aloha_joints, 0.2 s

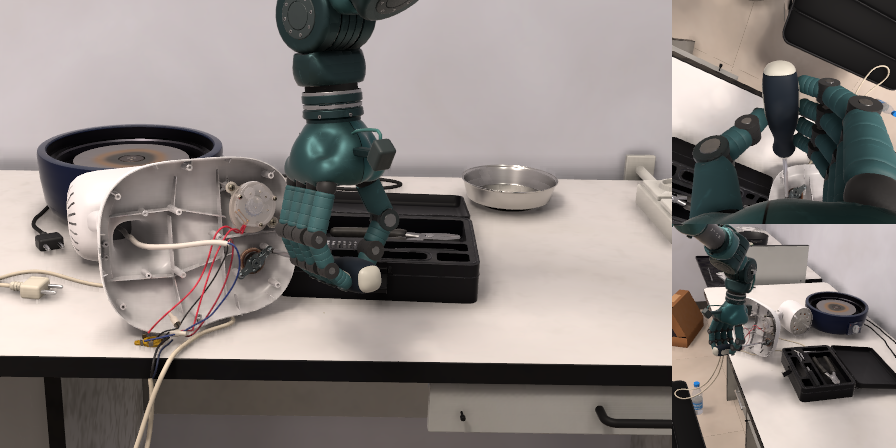R joints -42 38 96 -4 56 -72, 418 386 124, -16 -9 -98, -46 89 0, 24, tips 0 -23 145, 35 18 146, 12 19 146, -12 18 146, -35 16 147. Camera -571 403 510, 94 -1 -33, 0 -100 2
[-0.740, 0.670, 1.673, -0.077, 0.976, -1.248, 0.19, 0.000, -0.023, 0.145, 0.035, 0.018, 0.146, 0.012, 0.019, 0.146, -0.012, 0.018, 0.146, -0.035, 0.016, 0.147]

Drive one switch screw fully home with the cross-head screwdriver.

[-0.717, 0.670, 1.673, -0.130, 0.966, -1.234, 0.07, 0.000, 0.004, 0.133, 0.035, 0.006, 0.142, 0.012, 0.006, 0.142, -0.012, 0.008, 0.143, -0.035, 0.005, 0.143]
